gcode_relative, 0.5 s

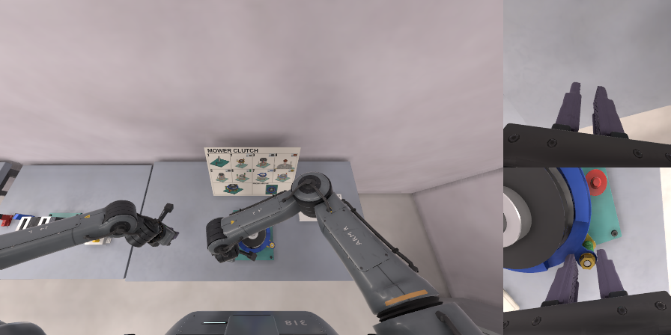R 190 79 104, 0 0 -100, -99 16 0, 28. L 239 326 158, 0 0 -100, -50 -87 0, 20. Base. Head 0 67. Camera 218 0 901, 39 0 -92, 0 -100 0

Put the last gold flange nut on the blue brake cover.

T1 G91 G1 X14.3 Y-28.8 Z57.3 A-0.1 B-0.2 C6.3 S31.5
